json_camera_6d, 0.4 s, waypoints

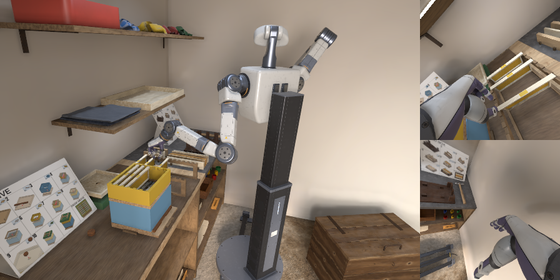R 516 -329 1951, -5 93 36, -50 -34 80, 96, tips 15 -12 123, 21 106 124, 4 106 125, -13 107 122, -28 104 102. L -299 94 1434, -5 93 36, 97 14 -22, 7, tips 15 -31 125, 15 -63 126, 6 -44 74, -10 -40 66, -22 -39 59. Base. Camera 835, 5 -93 -36
{"right": {"position": [0.516, -0.329, 1.951], "rotation": [-0.862, 0.144, -0.486, -0.504, -0.335, 0.796], "gripper": 0.096, "thumb": [0.015, -0.012, 0.123], "index": [0.021, 0.106, 0.124], "middle": [0.004, 0.106, 0.125], "ring": [-0.013, 0.107, 0.122], "little": [-0.028, 0.104, 0.102]}, "left": {"position": [-0.299, 0.094, 1.434], "rotation": [0.255, -0.339, 0.906, 0.966, 0.136, -0.221], "gripper": 0.007, "thumb": [0.015, -0.031, 0.125], "index": [0.015, -0.063, 0.126], "middle": [0.006, -0.044, 0.074], "ring": [-0.010, -0.040, 0.066], "little": [-0.022, -0.039, 0.059]}, "base": [0.000, 0.000, 0.000]}

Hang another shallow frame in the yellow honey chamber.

{"right": {"position": [0.516, -0.329, 1.951], "rotation": [-0.862, 0.143, -0.486, -0.504, -0.336, 0.795], "gripper": 0.096, "thumb": [0.015, -0.012, 0.123], "index": [0.021, 0.106, 0.124], "middle": [0.004, 0.106, 0.125], "ring": [-0.013, 0.107, 0.122], "little": [-0.028, 0.104, 0.102]}, "left": {"position": [-0.292, 0.117, 1.523], "rotation": [0.256, -0.340, 0.905, 0.966, 0.137, -0.221], "gripper": 0.007, "thumb": [0.015, -0.031, 0.124], "index": [0.015, -0.062, 0.126], "middle": [0.006, -0.044, 0.074], "ring": [-0.010, -0.040, 0.066], "little": [-0.021, -0.040, 0.059]}, "base": [0.000, 0.000, 0.000]}
